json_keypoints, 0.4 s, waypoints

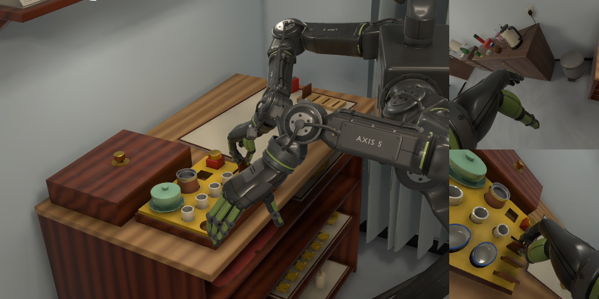R 447 -102 882, 0 -11 -99, 93 -36 4, 1, tips 14 38 124, 24 54 125, 5 54 125, -10 43 56, -22 41 51. L 341 489 1097, 0 0 -100, -92 -38 0, 96, tips 15 12 123, 21 -106 124, 4 -106 125, -13 -107 122, -28 -104 102. Base. Camera 185 1368 1750, 18 -86 -49, -98 -18 -6
{"right": {"points": [446.5, -88.3, 1001.1, 436.9, -98.2, 881.4, 456.2, -105.7, 882.3], "thumb": [13.7, 37.9, 123.7], "index": [23.8, 53.7, 124.8], "middle": [5.0, 53.6, 124.8], "ring": [-9.9, 43.1, 56.2], "little": [-21.7, 41.5, 51.1]}, "left": {"points": [341.2, 489.4, 1216.9, 287.7, 467.0, 1097.0, 394.8, 511.5, 1096.9], "thumb": [15.0, 12.0, 123.1], "index": [21.1, -105.7, 124.2], "middle": [4.0, -106.2, 125.3], "ring": [-12.5, -106.9, 121.5], "little": [-28.1, -104.4, 102.2]}, "base": [0.0, 0.0, 0.000]}

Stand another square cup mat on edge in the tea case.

{"right": {"points": [443.4, -95.7, 998.5, 436.7, -100.3, 878.3, 455.3, -107.6, 879.2], "thumb": [15.7, 54.9, 117.7], "index": [21.5, 45.7, 121.3], "middle": [5.0, 43.8, 119.8], "ring": [-10.0, 43.3, 56.1], "little": [-21.1, 40.6, 51.8]}, "left": {"points": [340.8, 488.6, 1217.2, 287.1, 467.1, 1097.2, 394.6, 510.6, 1097.3]}, "base": [-0.1, -0.4, 0.000]}
